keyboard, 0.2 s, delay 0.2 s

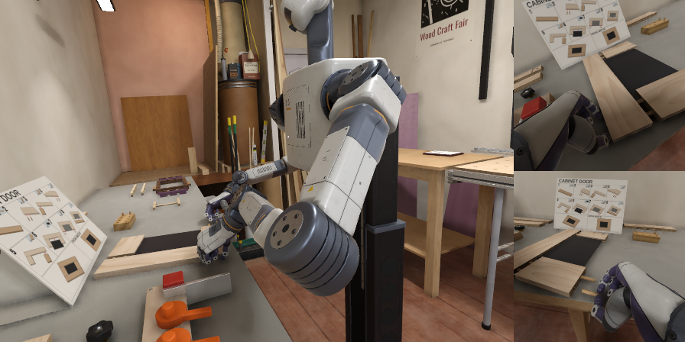R -194 383 991, 0 81 -58, -98 -12 -18, 0, tips 18 36 106, 19 54 108, 7 44 65, -10 42 57, -22 41 53. L -153 371 693, -6 94 34, 98 0 18, 19, tips 14 -23 124, 15 -70 125, 6 -43 74, -10 -40 66, -22 -39 60. Base. Camera 386, -1 18 98, 100 8 0

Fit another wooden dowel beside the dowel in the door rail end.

R> s5 L> w1
